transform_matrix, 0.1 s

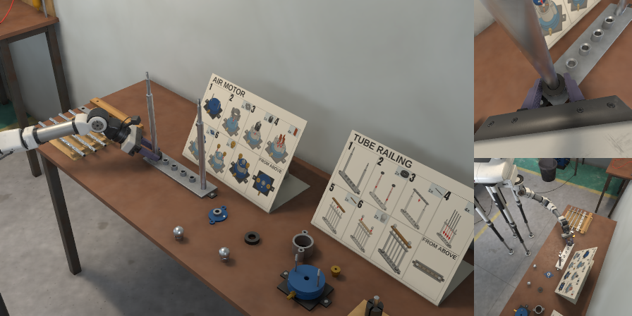R 740 -355 20, 34 -69 -64, -89 -45 0, 42. Base. Camera -618 -1184 1117, 76 30 -58, 36 -93 0
matrix: 0.290 -0.893 0.344 0.740 -0.570 -0.450 -0.688 -0.355 0.769 0.004 -0.640 0.020; gripper: 0.042
base: 0.000 0.000 0.000

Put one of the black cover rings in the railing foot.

matrix: 0.294 -0.892 0.343 0.741 -0.573 -0.451 -0.684 -0.355 0.765 0.005 -0.644 0.020; gripper: 0.054
